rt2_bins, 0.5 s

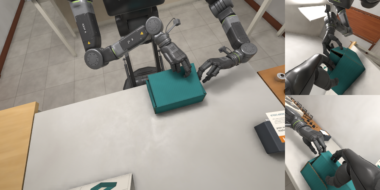R 378 130 919, 28 13 -95, 86 40 31, 54, tips 14 15 124, 24 84 125, 7 84 125, -10 41 67, -21 39 60. L 420 225 876, 39 -70 -60, 10 68 -72, 30, tips 15 -24 125, 24 -69 125, 7 -70 126, -10 -40 66, -22 -39 59. Base. Camera 763 -57 1467, -49 -1 -87, 20 97 -12

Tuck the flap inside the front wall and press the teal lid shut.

0 117 128 129 128 127 127 124 129 125 128 128 126 128 128 127 128 128 128 128 128 128 128 128 128 128 128 128 128 214 128 128 128 128 128 128 128 129 127 128 128 128 128 128 128 128 128 128
